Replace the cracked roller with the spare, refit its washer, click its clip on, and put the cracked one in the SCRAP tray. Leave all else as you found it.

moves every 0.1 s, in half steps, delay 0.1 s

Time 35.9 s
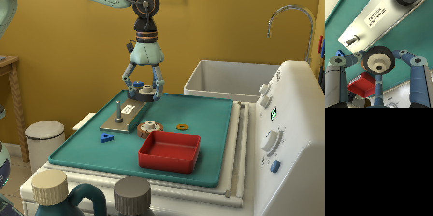C522 R487586491501600500599499512067t500458646i537521646m465521647e401507490

R420490486
R444504490
R468514493
R489512497
hold
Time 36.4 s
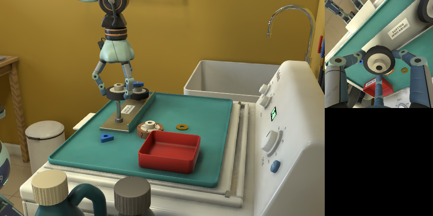C522 R469584488501600500599499512067t500458646i537521646m465521647e385499489

hold
R500500500
hold
hold
Ri480489495m519488494
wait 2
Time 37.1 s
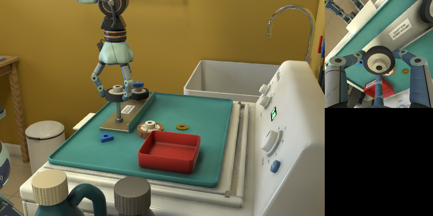C522 R469585488501600500599499512067t500458646i537521646m465520647e385499489

R500506500
R499514498
R499520498
R500524500
R500528500
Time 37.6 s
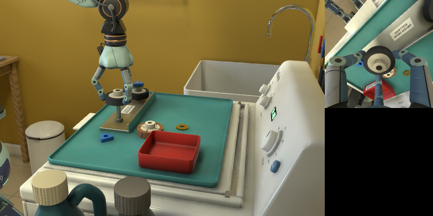C522 R469589487501600500599499512067t500458646i536521646m464520647e386499489

R500532500
R500536500
R500540500
R500534500
R500524500
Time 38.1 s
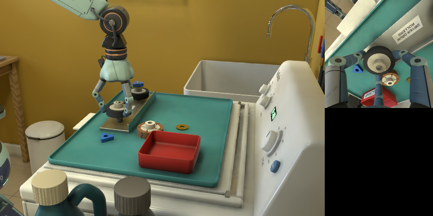C522 R469598487500600500599500512067t500458646i536521646m464520647e389501489

R500512500
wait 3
R500500500t500508499i490494498m510494498
R500502500t500501500i499500500m500500501
R500500500t500498500i502501500m498501500
R500494500t500496500i503502500m497502500
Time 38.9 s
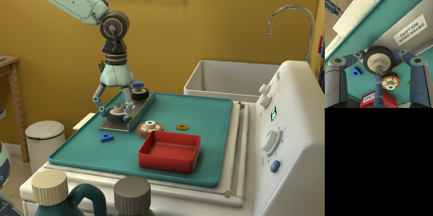C522 R469601487501600500599499512069t500457647i537522646m464521647e390501489

R500474500t500495500i504502500m495503499
R502450499t500499500i495497500m506497500
R508426499499500498500i490494500m511494500
R522418497500500494500t500501500
R554448493498500482500i490494500m510495500
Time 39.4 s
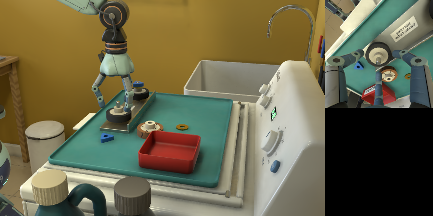C522 R470591487501600500599499512069t500454647i536521647m465520647e387500489

R588486487497500470500t500508499i494496498m506497498
R605512486497500463500t500505500i497498500m504498500
R603526486496500461500t500512500i498499500m501499500
R596532486497500463500t500511501
R584532488498500467500t500502500i497498500m503498499
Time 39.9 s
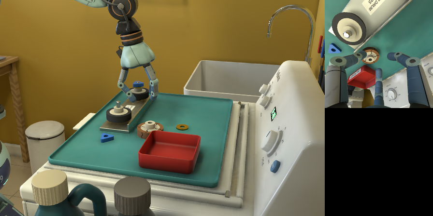C522 R492586484527596498596473513050t500461646i527515646m475515647e392502488

R565530492498500475500t500506498i489493496m511494496
R542526495498500482500t500504499i498499499m503498499
R520516498t500510498i493496498m507496498
R504506499t500499501i503502502m496502502
Rt500499501i505503502m494503502
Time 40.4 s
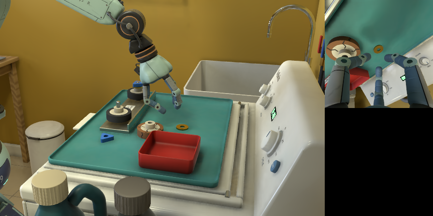C522 R508593483545589497589456513033t500472645i520512644m481511645e399506488

Rm493504502
hold
hold
hold
R504508501501500508500
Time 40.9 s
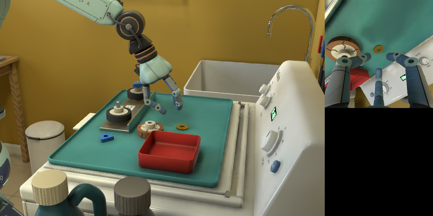C522 R508593482545589497589456513041t500471646i525514646m475514646e399506488

R510516499501500516500
R520526498502500525500
R523532499503500530500
R525536498503500535500
R525538498503500535500
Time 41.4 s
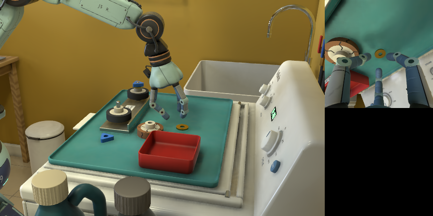C522 R511599482526597498596475512042t500471646i525514646m475514646e409514487

R523534499503500530500
R518528498502500527500
R512522498502500518500
R508516499500500513500
R504508501500500506500
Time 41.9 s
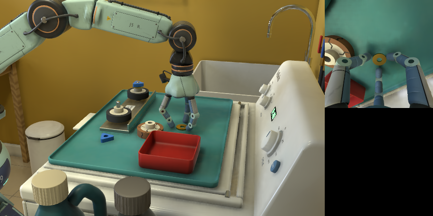C522 R515607482502600500599498512042t500471646i525514646m475514646e427533487

hold
hold
Rt500504500i497498500m504498500
hold
Rt500504500i496498500
Rt500504500i496498500m505498500
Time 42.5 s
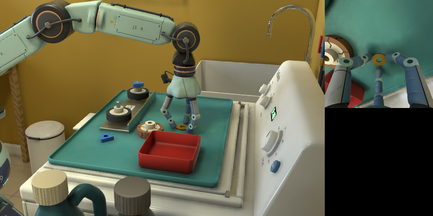C522 R516607482500600500599500512037t500474646i523513646m475514647e430536487

Rt500504500i496498500m505498500
Rt500504500i496498500
Rt500504500i496498500m506497499
Rt500499500i501500500
R498504501t500499500m505497500
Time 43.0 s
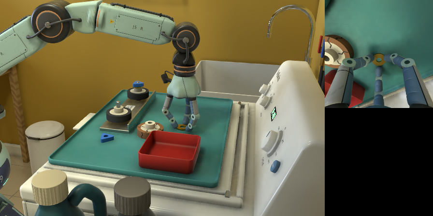C522 R516607482500600500599500512028t500479647i518511647m479512647e429536487

Rm504498500
Rt500502499i497498499m502499499
Rt500506498i493496497m506496497
Ri492495497
hold
R500504500t500503499i494496498m505497498
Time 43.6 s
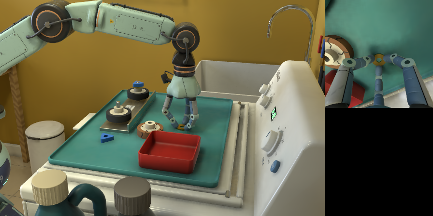C522 R516607482500600500599500512022t500482645i517510645m484510645e429536487

Ri494496497m506497497
hold
R497502499
R485486500
R468466504
R444448507
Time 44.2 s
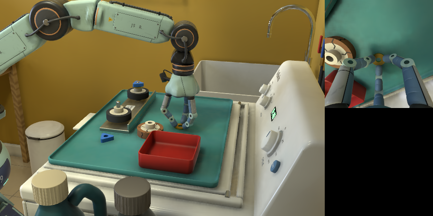C522 R514605482500600500599500512021t500482645i517509645m484509645e428535487

R421444510
R411444511
R405446511
R403448512
R401450513
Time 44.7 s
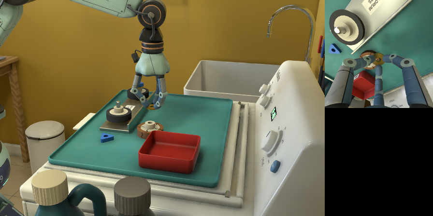C522 R491591485501600500599499512020t500482645i517509645m485509645e409513488

R406458513
R413470511
R437494507
R464514505
R488516502
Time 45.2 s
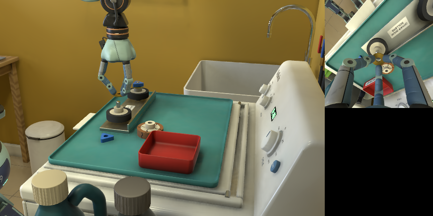C522 R470584487501600500599499512020t500482645i517509645m485509645e386500489

R498506501
hold
hold
hold
R502508499
R504518499
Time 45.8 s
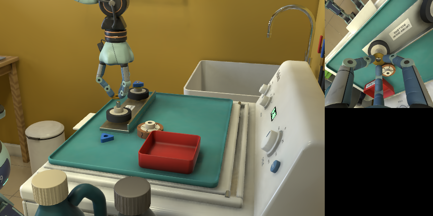C522 R469586488500600500599500512020t500482645i517509645m485509645e386499489

R504522499
R502522499
R500522500
R500522500
R497514499
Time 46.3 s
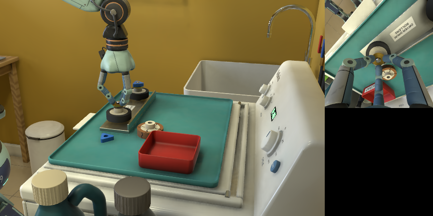C522 R470592487500600500599500512020t500482646i517509645m485509645e388500489

hold
hold
R500500500i494497498m504497498
R500502500t500501499i497499499m501499499
Rt500495501i503502501m496502501
R500494500t500491501i507504501m492505502
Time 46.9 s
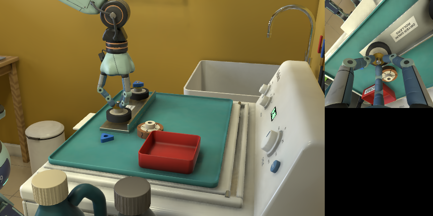C522 R469593487500600500599500512020t500481645i516509645m485509645e388500489

R500476500t500491501i508505501
R499458496499500498500i505503501
R486458477496500489500
R470470453493500479500
R459498437493500471500
